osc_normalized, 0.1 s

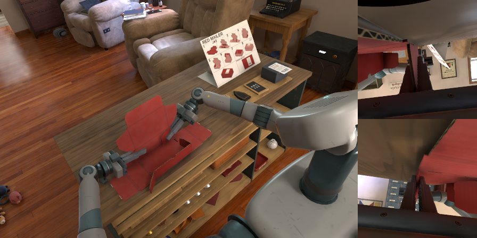R 723 16 31, -13 88 -45, -99 -15 0, 7. L 706 158 43, 13 -97 -21, 99 14 0, 3. Base. Camera -35 338 863, 66 -35 -66, -54 -83 -10

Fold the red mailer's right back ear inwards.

[-0.014, -0.043, 0.021, 0.000, 0.000, 0.000, 1.00, 0.000, 0.000, 0.000, 0.000, 0.000, 0.000, 0.92, 0.000, 0.000, 0.000]
